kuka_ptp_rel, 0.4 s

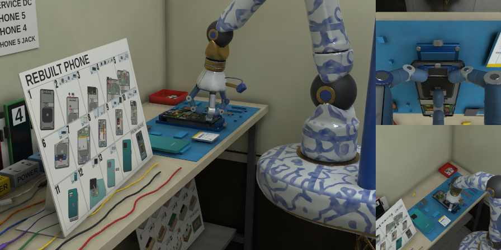R joints 10 8 1 129 1 35 -70, 425 -53 30, 15 -1 -99, 49 87 7, 34, tips 0 -27 133, 22 13 132, -19 11 131. Torso joints 403. Base. Camera -145 1287 477, 41 -86 -31, -90 -43 0

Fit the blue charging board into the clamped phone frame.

GRIP(41.4)
SET_thumb({thumb_x 0.0, thumb_y -3.9, thumb_z 0.6})
SET_index({index_x 1.9, index_y 1.1, index_z 0.0})
SET_middle({middle_x -1.1, middle_y 1.1, middle_z 0.0})
